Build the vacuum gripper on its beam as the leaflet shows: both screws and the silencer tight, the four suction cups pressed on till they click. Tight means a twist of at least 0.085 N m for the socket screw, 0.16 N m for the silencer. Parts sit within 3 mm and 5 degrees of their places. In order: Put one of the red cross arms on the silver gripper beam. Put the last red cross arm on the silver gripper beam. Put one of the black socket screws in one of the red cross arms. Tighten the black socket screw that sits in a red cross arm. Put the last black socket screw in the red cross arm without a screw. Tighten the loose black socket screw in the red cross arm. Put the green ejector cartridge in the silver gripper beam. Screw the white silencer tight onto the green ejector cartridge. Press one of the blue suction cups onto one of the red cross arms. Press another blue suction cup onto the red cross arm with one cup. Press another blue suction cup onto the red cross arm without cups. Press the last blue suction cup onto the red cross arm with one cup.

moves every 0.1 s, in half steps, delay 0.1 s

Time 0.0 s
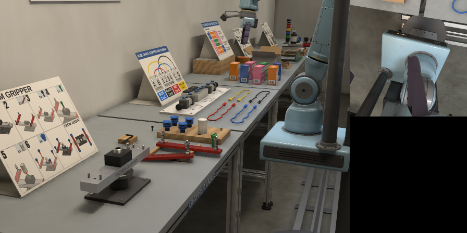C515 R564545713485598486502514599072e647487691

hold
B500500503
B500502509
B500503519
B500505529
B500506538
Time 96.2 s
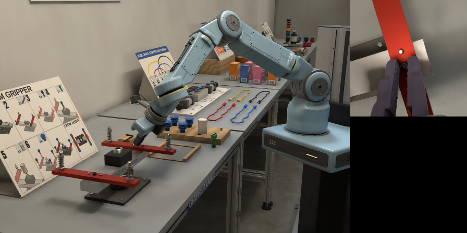C515 R470609588450584522542501591012e536525634

R488506501499466498500
R492504496500478497500
R500502490
R517500490493510500500
R530500493487518502500e505490504
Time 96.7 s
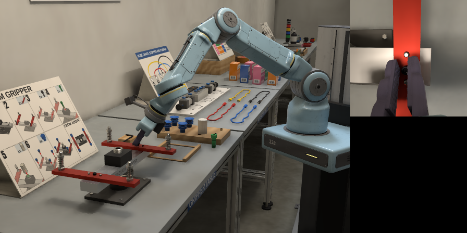C515 R468609588447584509518501598012e535523639

R520500503503494500500
R498500517520470497500
R478500517509486498500
R470502507493512500500
R479504498
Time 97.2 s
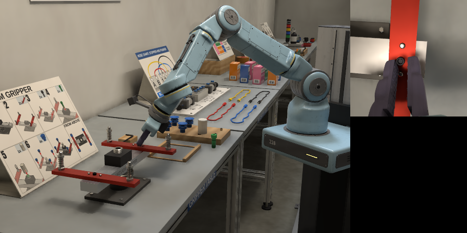C515 R470609588447584508514500599013e535523641

R499502488
R520500487494512502500
R531500492490518503500
R521500502502494499500
R499498516518468497500
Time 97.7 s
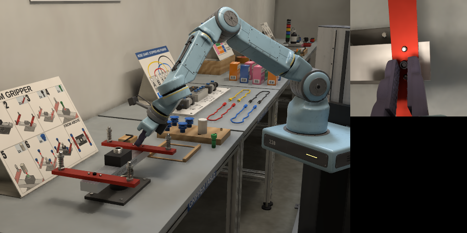C515 R471610587447584509525505597012e536522639

R476500518509486498500
R469502508493512500500e484520509
R477504500
R499502488
R522500486496512501500
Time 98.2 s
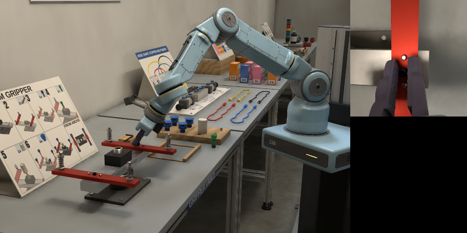C515 R468609588447584508518502598012e535524640

R531500492490518503500
R520500503503494500500
R499500516519470496500
R476502518510486497500
R469502508493512500500
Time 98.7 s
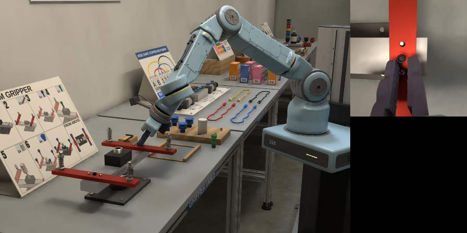C515 R471609588447584508512498599013e536522640

R479504498
R499502488498504501500
R520500487494510502500e502498493
R531500492490518503500e507490500
R520500503504494499500
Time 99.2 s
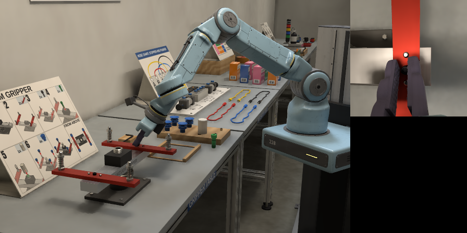C515 R470610587447584509523504597012e536523640

R499500516519470496500
R476500518509484498500
R469502508493512500500
R479502498
R499502488498504501500
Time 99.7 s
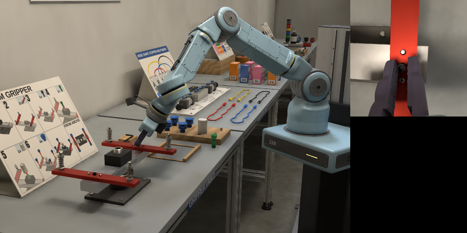C515 R469610588447585508516501599013e535523641

R520502487494510502500
R531502492487520502500
R513500498496506501500
R492500506509486498500
R484498509509486498500
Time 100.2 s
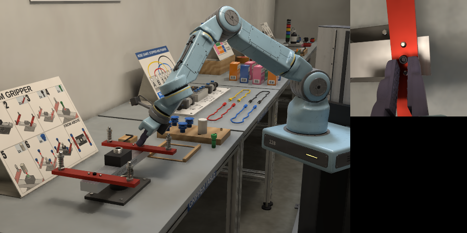C515 R471610587447584508523504597012e536522640

hold
hold
hold
R496500501
R490498500
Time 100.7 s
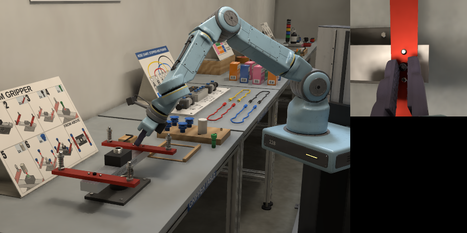C515 R469609588447584508518502598012e536523640

R491500494502498499500
R498500491502500499500
R518500491494512502500
R531500492487518502500e507488502
R521498502502492499500e503490510
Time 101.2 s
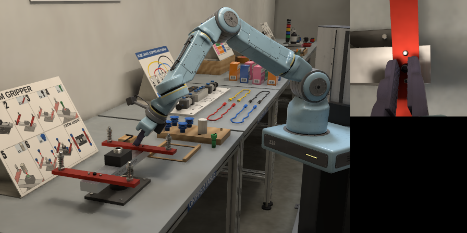C515 R471609587447584509525505597012e536522639

R499498516519468496500e499494516
R478502517510486497500
R469504508494512502500
R478506497
R499504488498504501500
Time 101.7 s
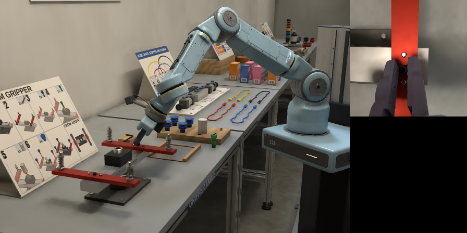C515 R468609588447584508518502598012e535524641

R521502484494510502500
R531500492488518501500
R522498503503494498500
R501498514519468496500
R478500517509486498500
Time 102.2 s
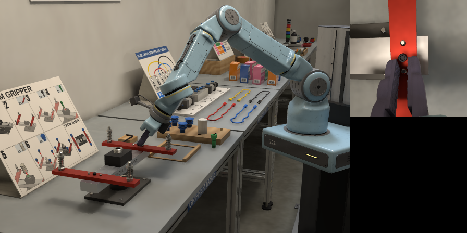C515 R472609588447584509517501599012e537522640

R469504508493512500500
R479504498
R497502490
R521500484494512502500
R533500490490518503500e509488498
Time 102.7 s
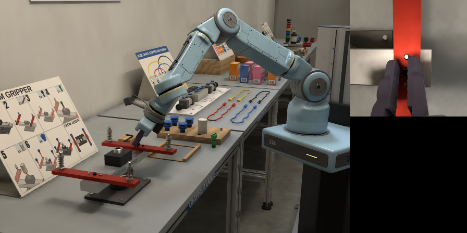C515 R469609588447585509521503598012e536523639

R521498502503494500500e504488509
R499496516518468497500
R478500517510484497500
R470504507494512502500
R479504496
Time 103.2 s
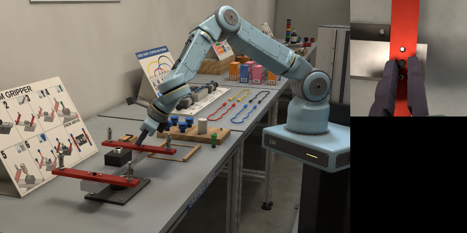C515 R470609588447585508514499599013e536522641

R497502490
R520500487493512500500
R533500490488518501500
R521498502504494499500
R499498516519468496500
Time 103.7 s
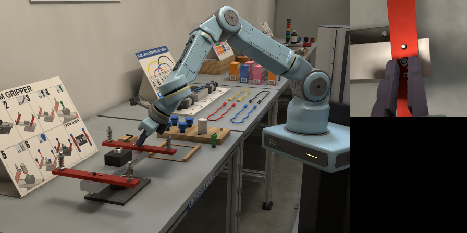C515 R472609587447584509524505597012e536522639

R478500517508484497500
R470504507493512500500
R478506497
R499504488e495512494
R520500487494510502500
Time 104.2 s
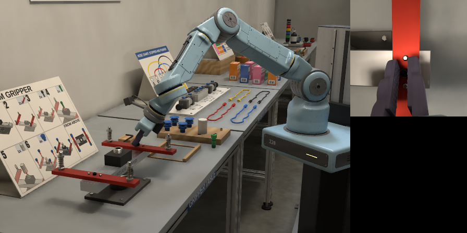C515 R468610588447584509519501598012e535524640

R530498490490516503500
R517498502504494499500
R499498516518470497500
R480500517508486497500
R473502508493512500500
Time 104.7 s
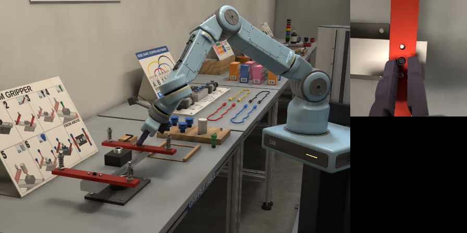C515 R470609588447584508513499599013e536522641

R480504497
R499502488
R519500486494512502500
R528498491487520502500
R513498498496504501500
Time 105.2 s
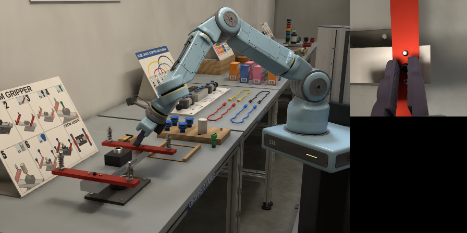C515 R470610587447584509524504597012e536523639

R492500506509486498500
R488500507509486498500
hold
hold
hold
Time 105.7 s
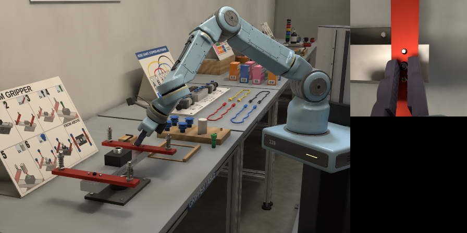C515 R470609588447584509518501598012e536522639

R493500500
R490500500
R492500496502498499500
R500500490500500500500
R516500491493512500500e500498500
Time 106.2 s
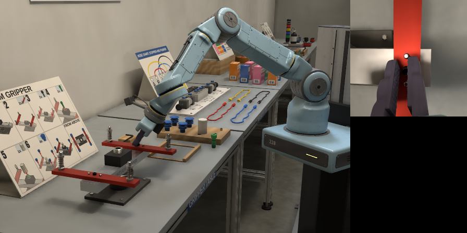C515 R468609588447584509518501598012e536523639

R528500491488516501500
R520498503503492500500
R499498516518470497500
R478500517509486498500
R472504506493512500500
